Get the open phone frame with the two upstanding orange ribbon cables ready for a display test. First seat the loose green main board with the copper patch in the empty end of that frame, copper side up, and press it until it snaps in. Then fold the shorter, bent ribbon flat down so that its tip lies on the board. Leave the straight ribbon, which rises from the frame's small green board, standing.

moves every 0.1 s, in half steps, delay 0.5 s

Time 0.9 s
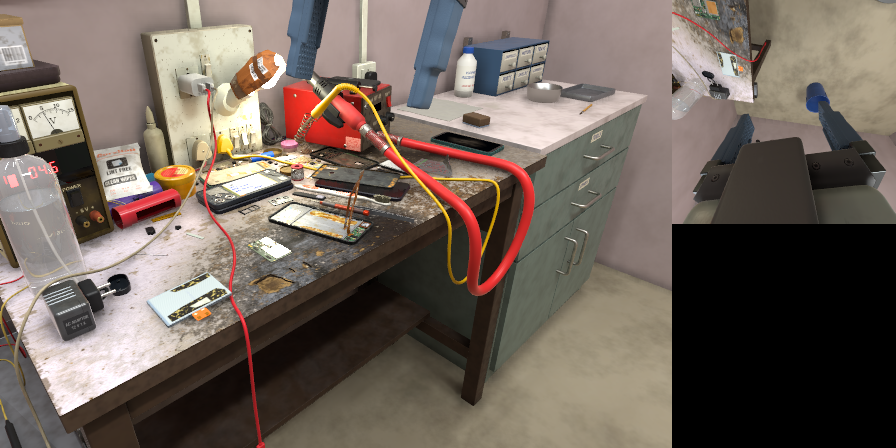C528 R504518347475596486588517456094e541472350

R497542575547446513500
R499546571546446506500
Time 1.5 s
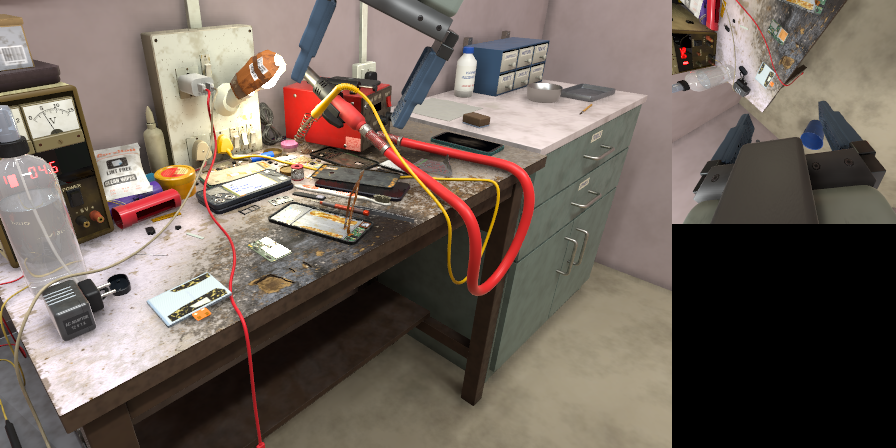C528 R503527369455589508589544513094e551484357

R501560546531450487500
R502552537525460487500
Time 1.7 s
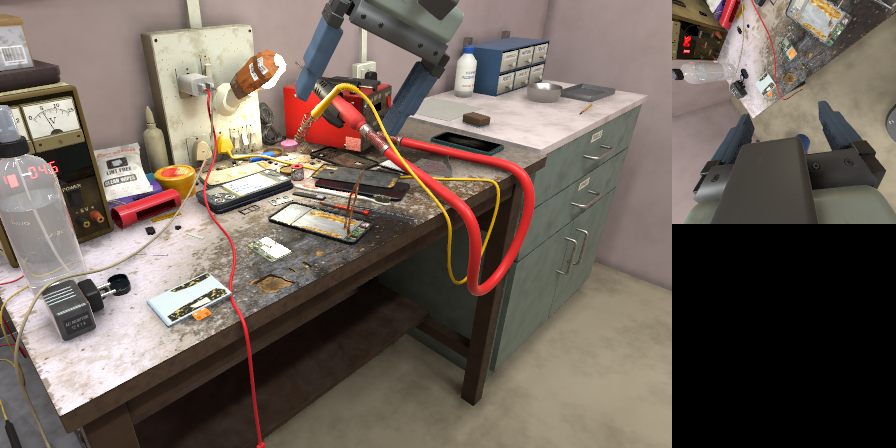C528 R503533376452587513584540537094e553489361

R502540527519468489500
R501524517512478493500
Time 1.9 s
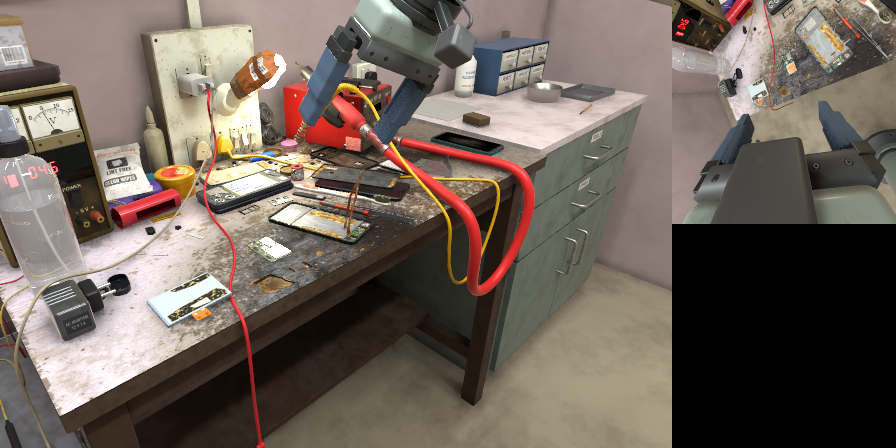C528 R503539382452586516574531559094e554495365

R500514510506488495500
R501508504
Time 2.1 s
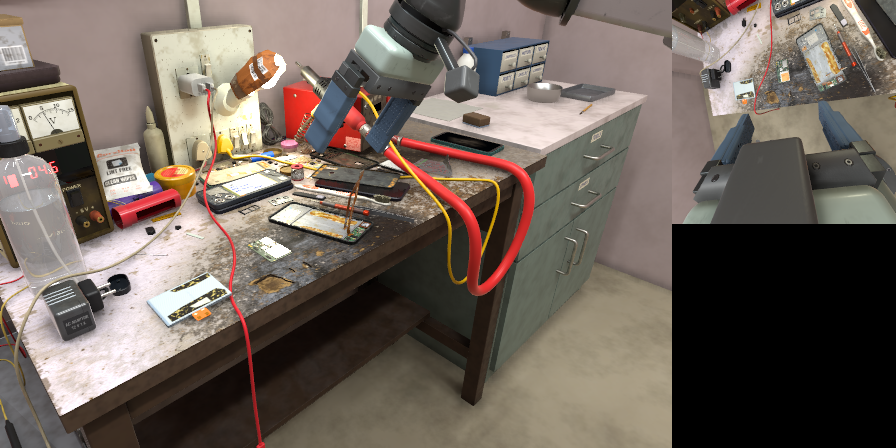C528 R503546387452586517563520575094e553501369

hold
R500500500500500500500
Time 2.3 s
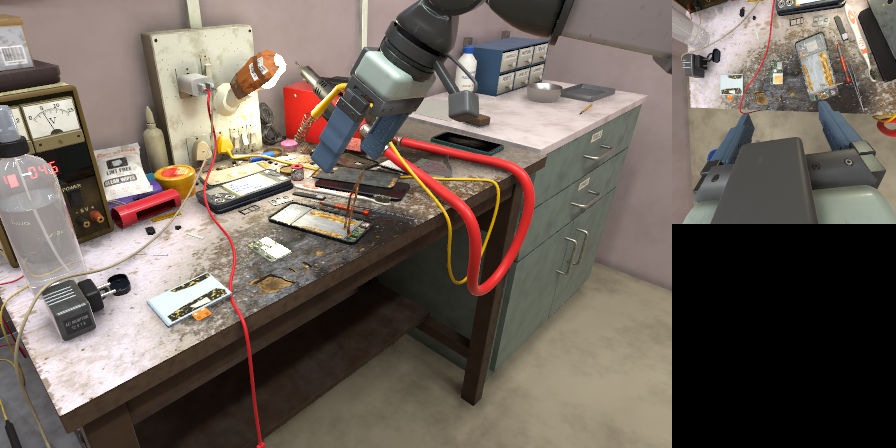C528 R503550391454587517554512583094e552504371

hold
R500500500
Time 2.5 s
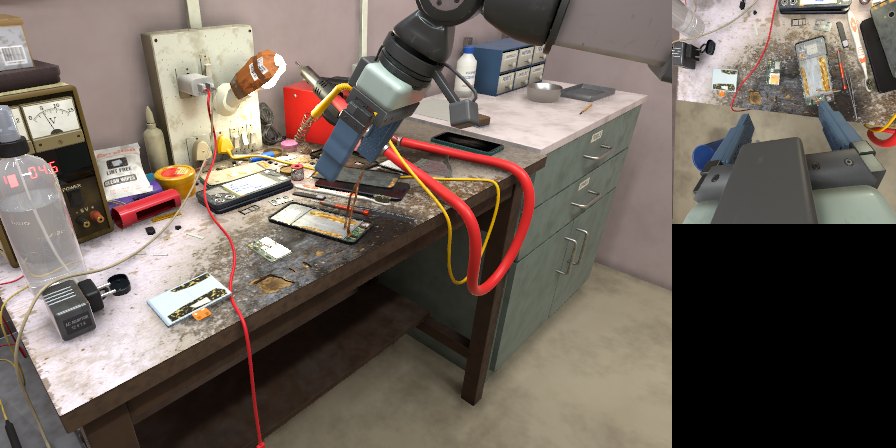C528 R503552392455587517550509586094e552505372

hold
hold
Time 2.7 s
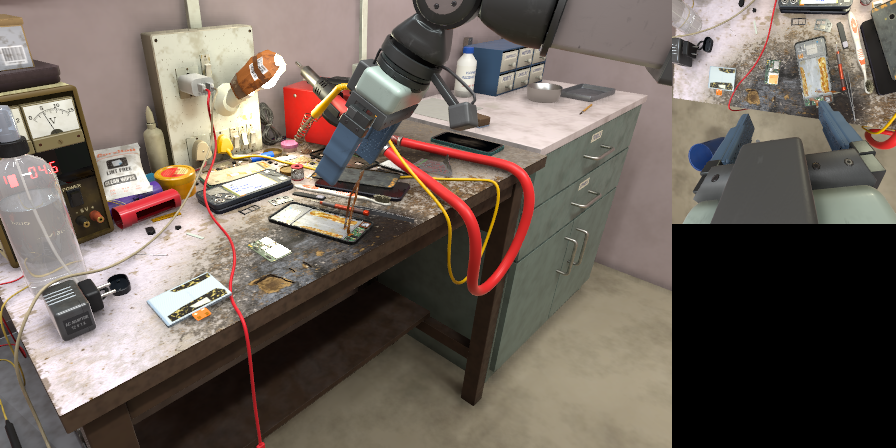C528 R503552392455588517549508587094e552506372

R487508503496504495495
R474516506494506489483
R454526510489510483500
R443534513485516476476
R432542515483520473500
R429548515483520470485
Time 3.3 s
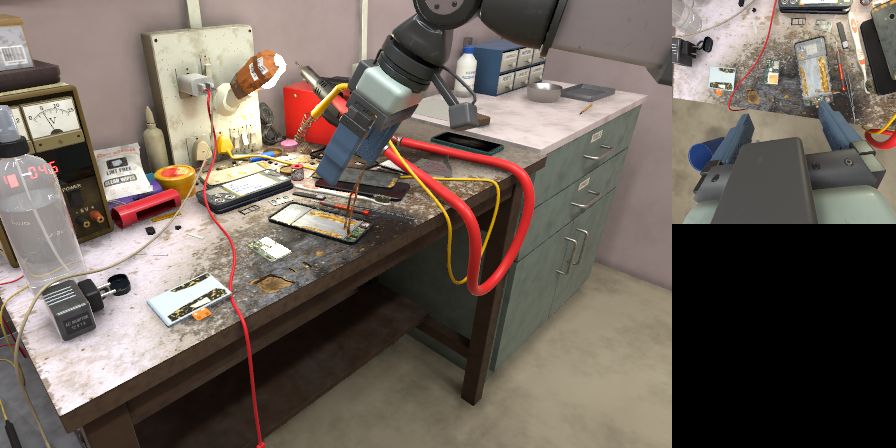C528 R503553392455588517550508586094e551506373

R431556513482520468500
R435562512484520469497
